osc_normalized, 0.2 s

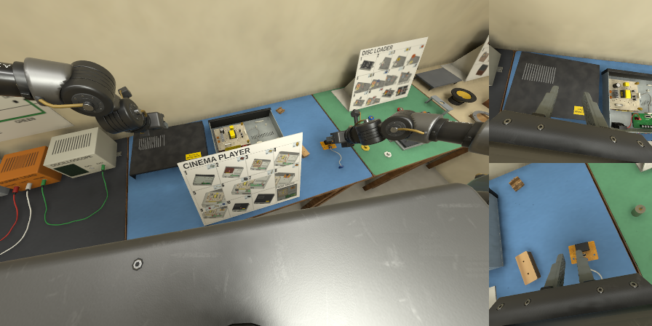R 508 -495 83, 53 2 -85, 3 -100 0, 22. L 570 239 235, 57 0 -82, 0 -100 0, 46. Base. Camera 114 -11 701, 47 -8 -88, -17 -99 0

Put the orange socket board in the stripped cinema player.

[-0.029, -0.128, -0.050, -0.004, -0.058, -0.015, 0.60, 0.000, 0.000, 0.000, 0.000, 0.000, 0.000, 0.17, 0.000, 0.000, 0.000]
